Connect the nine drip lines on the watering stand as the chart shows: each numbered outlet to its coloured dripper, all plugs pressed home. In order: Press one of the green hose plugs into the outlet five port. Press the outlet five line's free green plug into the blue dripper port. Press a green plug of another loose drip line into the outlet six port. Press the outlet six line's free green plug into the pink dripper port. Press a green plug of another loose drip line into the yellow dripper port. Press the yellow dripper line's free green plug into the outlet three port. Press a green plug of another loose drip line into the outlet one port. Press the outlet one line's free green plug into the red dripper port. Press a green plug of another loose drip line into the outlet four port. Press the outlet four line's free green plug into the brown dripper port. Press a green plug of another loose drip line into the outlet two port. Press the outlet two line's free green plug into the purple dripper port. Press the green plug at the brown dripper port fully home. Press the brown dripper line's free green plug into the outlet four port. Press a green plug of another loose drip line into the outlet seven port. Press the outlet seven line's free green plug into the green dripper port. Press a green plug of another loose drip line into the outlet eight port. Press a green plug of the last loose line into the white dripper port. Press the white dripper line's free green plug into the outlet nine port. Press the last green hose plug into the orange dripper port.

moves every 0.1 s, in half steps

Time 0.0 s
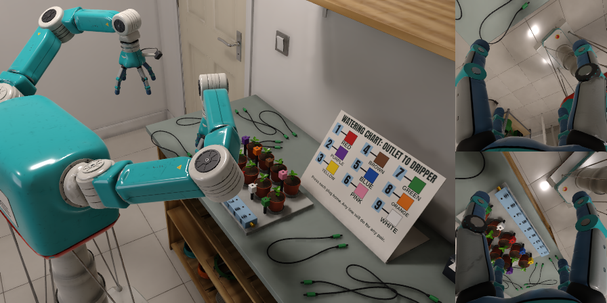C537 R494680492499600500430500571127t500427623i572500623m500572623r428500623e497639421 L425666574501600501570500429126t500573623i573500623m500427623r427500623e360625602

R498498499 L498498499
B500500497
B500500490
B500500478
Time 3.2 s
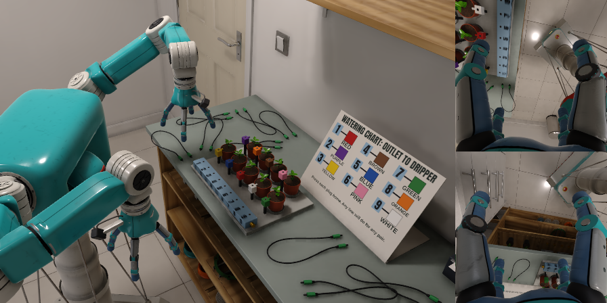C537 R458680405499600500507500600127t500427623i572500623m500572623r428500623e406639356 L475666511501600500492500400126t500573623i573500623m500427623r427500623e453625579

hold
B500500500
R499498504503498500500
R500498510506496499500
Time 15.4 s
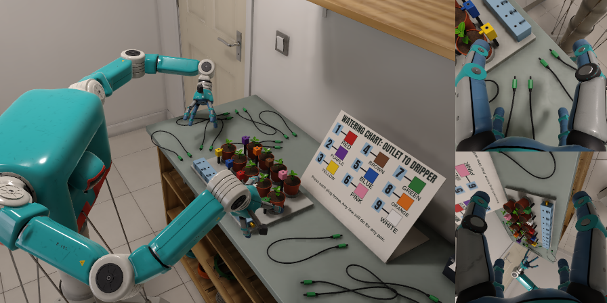C537 R518690448528577558406511531127t500427623i572500623m500572623r428500623e446683389 L477722604490572431422451460126t500573623i573500623m500428623r427500623e410676638

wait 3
L497496500
hold
L497496500
hold
hold
L499508502t500491500i492500500m500508500r509500500
L499520502t500488500i488500500m500512500r513500500
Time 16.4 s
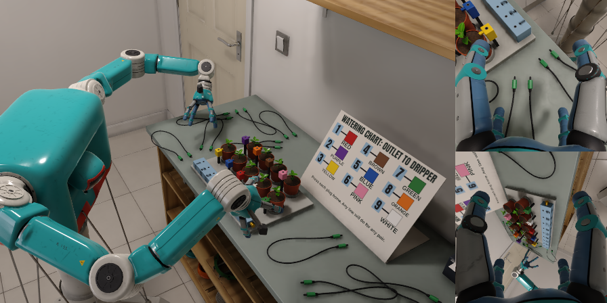C537 R518690448528577558406511531127t500427623i572500623m500572623r428500623e446683389 L476722604490572431422451460126t500571623i571500623m500429624r429500623e410676638

L497532500500498500500t500489500i489500500m500511500r512500500
L497536500t500491499i490500499m500510499r511500499
L497532500t500494500i489500500m500510500r512500500
L497522500t500495500i489500500m500511500r512500500
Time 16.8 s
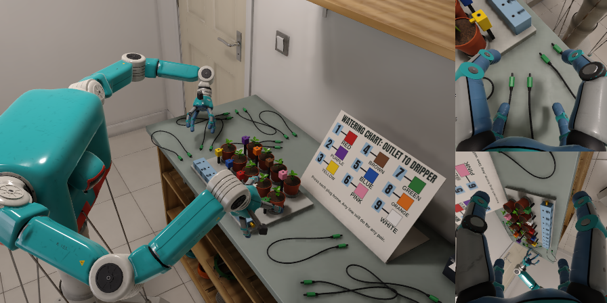C537 R518690448528577558406511531127t500427623i572500623m500572623r428500623e446683389 L476730604490572431423451460100t500557623i556500623m500444623r445500623e410680637

L500510500t500495500i488500500m500512500r513500500
Lt500494500i488500500m500511500r512500500
Lt500492500i488500500m500511500r512500500
L497496500t500491500i488500500m500512500r512500500
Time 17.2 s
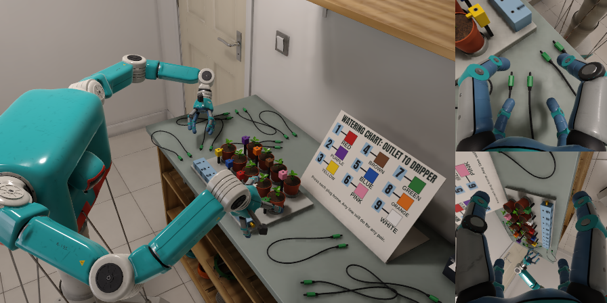C537 R518690448528577558406511531127t500427623i572500623m500572623r428500623e446683389 L476732604490572431423451460081t500550623i543500623m500457623r459500623e410681637

Lt500491500i493500500m500511500r505500500
Lt500492500i495500500m500505500r505500500
Lt500488500i496500500m500504500
Lt500495499i491500498m500508498r509500498
